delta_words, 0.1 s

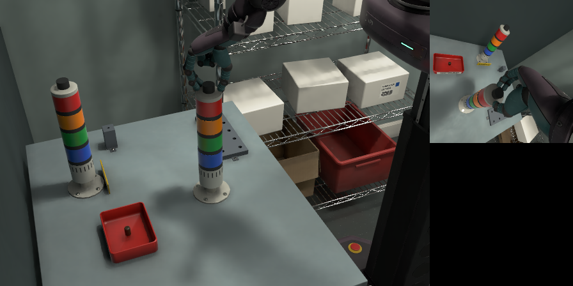R -21 537 910, 2 100 2, -95 1 32, 34, tips 14 22 124, 24 72 126, 6 70 125, -10 41 66, -21 39 60. Base. Camera 833, -1 60 80, 100 2 0

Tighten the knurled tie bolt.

R left 1 up 2 near 5 tipnear 1 ccw 24 tipleft 1 open 1t500500500i500499500m500501501r500500499l500500500 B500500500
